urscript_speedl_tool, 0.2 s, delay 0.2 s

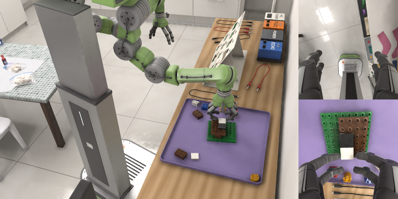R 252 1018 1063, 1 100 4, -98 0 19, 34, tips 18 -25 131, 18 25 131, -18 19 129, -18 -19 129. L -7 961 1755, 0 100 0, 79 0 -61, 126, tips 18 74 147, 18 -74 147, -18 -74 147, -18 74 147. Base. Camera 1068, -6 64 77, 100 9 0

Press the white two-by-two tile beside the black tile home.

speedl(in_tool([-0.003, 0.001, 0.003, 0.00, 0.00, 0.00]), a=5) # right
rq_move(231) # right
set_thumb([0.000, 0.009, 0.001]) # right
set_index([0.000, -0.003, 0.001]) # right
set_middle([0.000, -0.022, -0.001]) # right
set_ring([0.000, 0.016, -0.003]) # right
speedl(in_tool([0.000, 0.000, 0.000, 0.00, 0.00, 0.00]), a=5) # left
rq_move(0) # left
set_thumb([0.000, 0.000, 0.000]) # left
set_index([0.000, 0.000, 0.000]) # left
set_middle([0.000, 0.000, 0.000]) # left
set_ring([0.000, 0.000, 0.000]) # left
set_base([0.000, 0.000, 0.00])
